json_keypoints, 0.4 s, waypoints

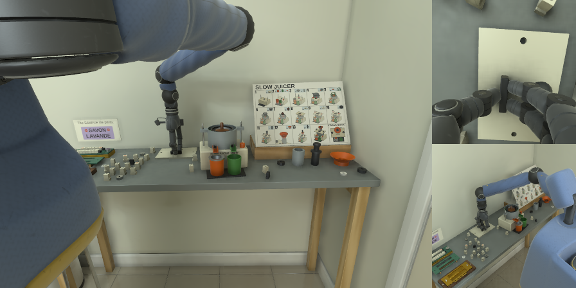R 864 7 33, 0 0 -100, 98 22 0, 6, tips 0 -15 176, 15 14 178, -15 14 178. Base. Camera -116 -451 426, 91 24 -33, 24 -97 -4
{"arm": {"points": [864.0, 7.5, 152.7, 851.6, 4.6, 32.6, 877.4, 10.3, 32.8], "thumb": [0.0, -15.4, 176.4], "index": [15.2, 13.6, 178.0], "middle": [-15.2, 13.5, 177.8]}, "base": [0.0, 0.0, 0.000]}

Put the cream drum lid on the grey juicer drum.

{"arm": {"points": [863.9, 7.7, 177.3, 854.7, 5.6, 57.3, 874.2, 9.9, 57.4], "thumb": [0.0, 4.6, 167.1], "index": [15.2, -2.1, 171.3], "middle": [-15.2, -1.0, 171.5]}}
